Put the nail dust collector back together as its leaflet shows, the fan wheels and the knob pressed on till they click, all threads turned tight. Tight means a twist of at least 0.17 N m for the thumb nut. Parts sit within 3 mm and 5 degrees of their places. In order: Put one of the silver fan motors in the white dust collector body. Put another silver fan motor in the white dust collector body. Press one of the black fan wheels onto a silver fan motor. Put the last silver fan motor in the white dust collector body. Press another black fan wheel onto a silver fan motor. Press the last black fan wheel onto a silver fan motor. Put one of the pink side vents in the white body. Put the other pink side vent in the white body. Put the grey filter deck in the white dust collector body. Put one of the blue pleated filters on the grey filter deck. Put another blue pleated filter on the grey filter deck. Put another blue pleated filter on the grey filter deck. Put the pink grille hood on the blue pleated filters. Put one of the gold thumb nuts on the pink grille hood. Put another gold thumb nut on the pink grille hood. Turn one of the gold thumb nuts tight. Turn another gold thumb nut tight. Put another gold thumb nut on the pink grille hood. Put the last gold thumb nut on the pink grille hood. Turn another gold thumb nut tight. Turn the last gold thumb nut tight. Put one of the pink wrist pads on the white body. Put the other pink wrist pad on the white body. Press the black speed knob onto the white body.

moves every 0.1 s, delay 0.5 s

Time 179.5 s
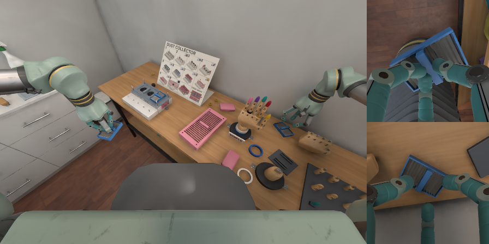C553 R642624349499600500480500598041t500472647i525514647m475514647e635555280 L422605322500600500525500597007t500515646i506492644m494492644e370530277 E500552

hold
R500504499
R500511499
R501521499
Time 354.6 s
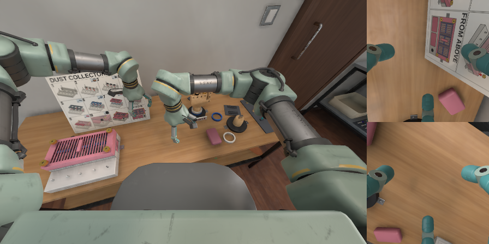C553 R499612325514599503404515475091t500446647i547527647m454527647e563556326 L442614363489599510425485564091t500554646i546473647m453473647e406529310 E500552

B509467500
B507474500
B505482500
B503490500
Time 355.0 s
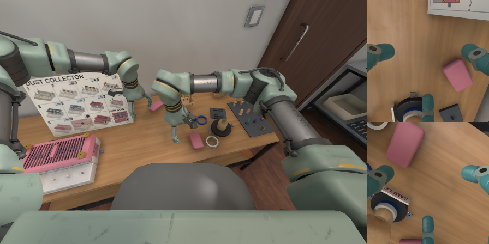C553 R498612325514599504404514475091t500446647i547527647m454527647e562556326 L442614363489599510425485564091t500554646i546473647m453473647e404529310 E500552

hold
hold
hold
hold
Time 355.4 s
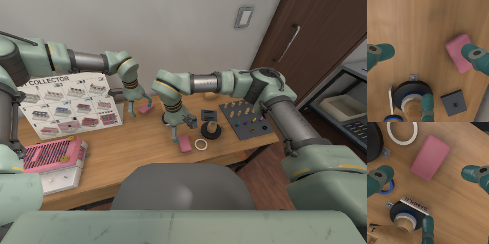C553 R498612325514599503404514475091t500446647i547527647m454527647e560556325 L442614362489599510425485564091t500554646i546473647m453473647e403529309 E500552

hold
hold
L501501505
L500505512
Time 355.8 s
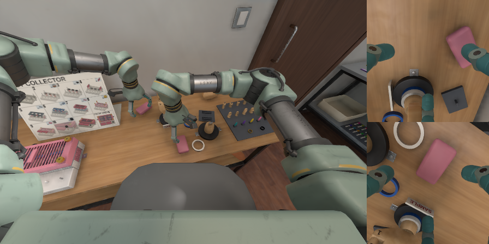C553 R499612325514599504404515475091t500446647i547527647m454527647e560556325 L442614363489599510425485564091t500554646i546473647m453473647e403529309 E500552

L499510522
L499515531
L499519540
L499522546
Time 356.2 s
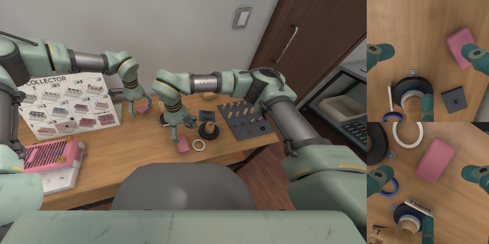C553 R499612325514599503404515475091t500446647i547527647m454527647e560556325 L442614363489599510425485564091t500554646i546473647m453473647e403529309 E500552

L499522546500501501500
L499520541
L500515531
L500510522
